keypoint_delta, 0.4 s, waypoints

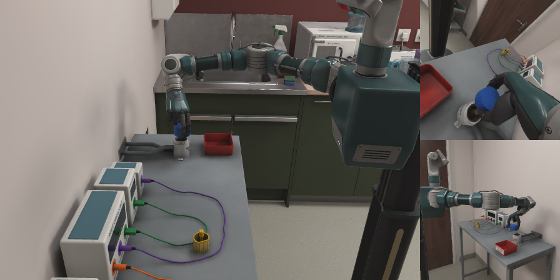R -90 562 1188, -1 100 0, 29 0 -96, 52, tips 16 13 124, 24 80 125, 6 80 125, -10 42 56, -22 42 51. Base. Camera 685, 1 45 89, 100 -2 0

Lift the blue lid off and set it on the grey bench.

R519508440530500488470501513t501526495i498486498m499486497r500499500l501499500 B500500500
